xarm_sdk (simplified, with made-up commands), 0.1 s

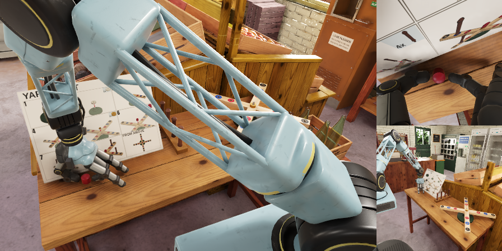R 584 393 9, -2 -4 -100, -34 -94 5, 39, tips 0 -32 158, 30 125 157, 0 30 160, -30 124 157. Base. Camera -56 326 705, 72 -33 -62, -37 -93 6
arm.set_servo_cartesian([583.7, 393.3, 9.3, 177.4, 0.2, -19.9])
arm.set_gripper_position(216)
arm.move_thumb(0.0, -32.1, 157.8)
arm.move_index(30.3, 124.7, 157.0)
arm.move_middle(0.0, 30.0, 159.5)
arm.move_ring(-30.3, 124.2, 156.9)
base.move(0.0, 0.0, 0.0)

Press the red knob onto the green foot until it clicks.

arm.set_servo_cartesian([582.9, 393.1, 6.0, 177.5, 0.1, -19.9])
arm.set_gripper_position(218)
arm.move_thumb(0.0, -32.0, 157.9)
arm.move_index(30.3, 124.3, 157.7)
arm.move_middle(0.0, 29.8, 159.6)
arm.move_ring(-30.3, 124.2, 156.8)
base.move(-0.1, 0.0, 0.0)
